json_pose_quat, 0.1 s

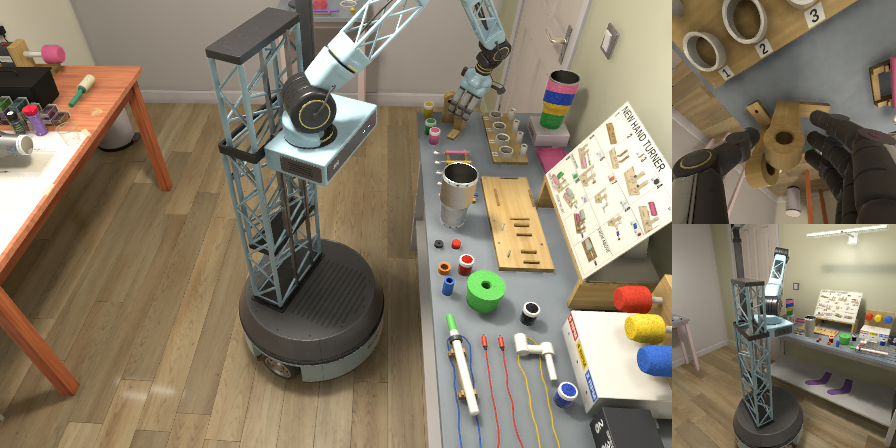R 370 600 103, -25 10 -96, -12 -99 -7, 63, tips 0 -45 176, 30 42 178, 0 42 178, -30 42 178. Base. Camera 743 -1064 1132, -35 62 -70, 88 47 -3
{"arm": {"position": [0.370, 0.600, 0.103], "rotation": [0.045, -0.989, 0.056, 0.130], "gripper": 0.063, "thumb": [0.000, -0.045, 0.176], "index": [0.030, 0.042, 0.178], "middle": [0.000, 0.042, 0.178], "ring": [-0.030, 0.042, 0.178]}, "base": [0.000, 0.000, 0.000]}

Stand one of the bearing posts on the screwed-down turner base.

{"arm": {"position": [0.366, 0.601, 0.090], "rotation": [0.046, -0.989, 0.055, 0.129], "gripper": 0.064, "thumb": [0.000, -0.044, 0.176]}}
